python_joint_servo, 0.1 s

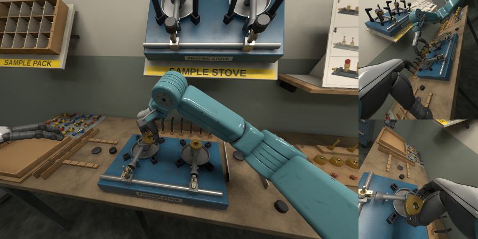R joints 92 0 -59 86 54 -87 29, 544 106 151, 1 0 -100, 71 71 1, 52, tips 16 11 125, 21 79 126, 4 78 126. L joints 123 105 -88 117 124 -67 -35, 410 385 186, 18 -19 -96, -65 72 -26, 96, tips 16 36 106, 21 -130 107, 4 -130 108. Torso joints 185. Base. Head 0 33. Camera 212 0 438, 84 0 -54, 0 -100 0
right.servo_j([1.612, -0.003, -1.026, 1.505, 0.947, -1.526, 0.506])
right.gripper.move(0.052)
right.move_thumb(0.016, 0.011, 0.125)
right.move_index(0.021, 0.079, 0.126)
right.move_middle(0.004, 0.078, 0.126)
left.servo_j([2.144, 1.830, -1.527, 2.050, 2.170, -1.161, -0.615])
left.gripper.move(0.096)
left.move_thumb(0.016, 0.036, 0.106)
left.move_index(0.021, -0.130, 0.107)
left.move_middle(0.004, -0.130, 0.108)
torso.move(0.185)
base.move(0.000, 0.000, 0.000)
head.move(0.000, 0.571)

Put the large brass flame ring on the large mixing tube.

right.servo_j([1.613, 0.000, -1.023, 1.510, 0.949, -1.529, 0.506])
right.gripper.move(0.038)
right.move_thumb(0.016, 0.027, 0.123)
right.move_index(0.021, 0.068, 0.124)
right.move_middle(0.004, 0.072, 0.124)
left.servo_j([2.145, 1.830, -1.525, 2.056, 2.168, -1.160, -0.610])
left.move_thumb(0.015, 0.036, 0.107)
left.move_index(0.021, -0.129, 0.107)
base.move(0.006, 0.052, -0.060)
head.move(-0.002, 0.572)
